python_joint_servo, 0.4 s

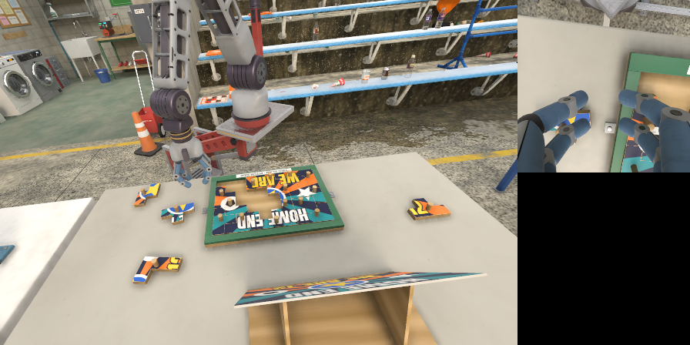R joints 81 27 128 0 26 -128, 344 -412 879, 0 2 -100, 68 73 1, 34, tips 18 -25 147, 18 25 146, -18 25 146, -18 -25 147. Torso joints 414. Base. Camera 872 -768 1335, -48 63 -61, 83 55 -8
arm.servo_j([1.417, 0.468, 2.240, 0.002, 0.451, -2.237])
arm.gripper.move(0.034)
arm.move_thumb(0.018, -0.025, 0.147)
arm.move_index(0.018, 0.025, 0.146)
arm.move_middle(-0.018, 0.025, 0.146)
arm.move_ring(-0.018, -0.025, 0.147)
torso.move(0.414)
base.move(0.000, 0.000, 0.000)

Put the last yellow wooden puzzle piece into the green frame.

arm.servo_j([1.599, 0.530, 2.104, -0.011, 0.517, -2.457])
arm.move_thumb(0.018, -0.024, 0.147)
arm.move_ring(-0.018, -0.025, 0.146)
